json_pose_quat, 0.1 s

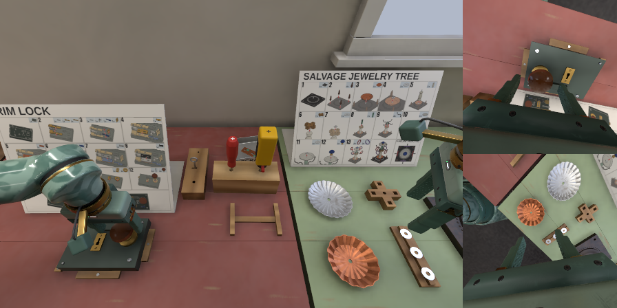R 340 -323 226, 0 1 -100, 89 -46 0, 60. L 366 255 90, 1 0 -100, 0 100 0, 76. Base. Head 0 48. Camera 164 0 565, 67 0 -74, 0 -100 0
{"right": {"position": [0.340, -0.323, 0.226], "rotation": [0.001, -0.856, -0.517, -0.004], "gripper": 0.060}, "left": {"position": [0.366, 0.255, 0.090], "rotation": [0.005, -0.002, 1.000, 0.000], "gripper": 0.076}, "base": [0.000, 0.000, 0.000], "head": [0.000, 0.838]}

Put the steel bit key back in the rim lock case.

{"right": {"position": [0.341, -0.323, 0.226]}, "left": {"position": [0.373, 0.243, 0.116], "rotation": [0.000, 0.033, 0.999, 0.000]}}
